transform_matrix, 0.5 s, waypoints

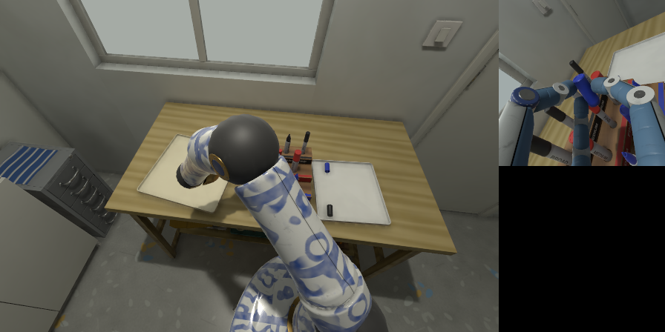R 478 153 235, 55 -83 -12, -36 -11 -93, 16, tips 0 -15 146, 18 10 147, -12 6 146. Base. Camera 14 161 751, 61 8 -79, 13 -99 0
matrix: -0.751 -0.364 0.552 0.478 -0.555 -0.107 -0.825 0.153 0.359 -0.925 -0.122 0.235; gripper: 0.016; thumb: 0.000 -0.015 0.146; index: 0.018 0.010 0.147; middle: -0.012 0.006 0.146
base: 0.000 0.000 0.000

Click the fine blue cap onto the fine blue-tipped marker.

matrix: -0.644 -0.359 0.675 0.464 -0.582 -0.343 -0.737 0.191 0.496 -0.868 0.012 0.186; gripper: 0.001; thumb: 0.000 -0.013 0.145; index: 0.012 0.007 0.144; middle: -0.008 0.005 0.144
